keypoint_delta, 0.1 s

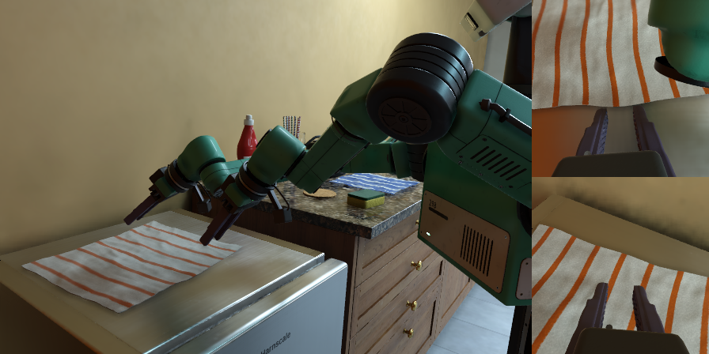R -282 305 916, -71 67 21, 28 0 96, 26. L -92 292 778, -51 80 32, 53 0 85, 26. Camera 387, 1 22 98, 100 -4 0

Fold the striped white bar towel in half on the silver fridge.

R466519510501500500501500500 L480524511500500501500500502
